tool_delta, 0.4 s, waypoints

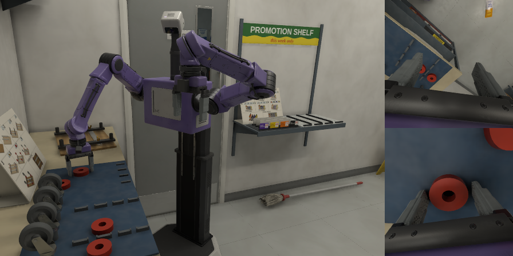R -497 527 1114, 0 100 0, -82 0 -57, 82. L -5 193 838, 0 100 0, 79 0 -61, 94. Base. Camera 550, 0 27 96, 100 -2 0

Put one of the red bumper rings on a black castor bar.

R500500501500500500458 L500500500500500500500
